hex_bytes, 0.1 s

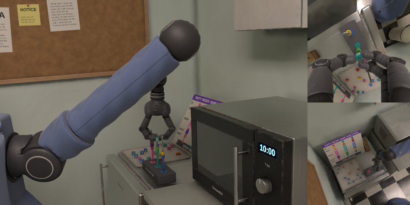R -6 438 1498, -5 100 2, -98 -5 17, 7, tips 0 -17 158, 15 16 160, -15 9 159. Base. Camera 597, -1 18 98, 100 5 0

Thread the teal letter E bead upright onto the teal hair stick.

8007F385E800800800F9D800800800800800800800800800800800800
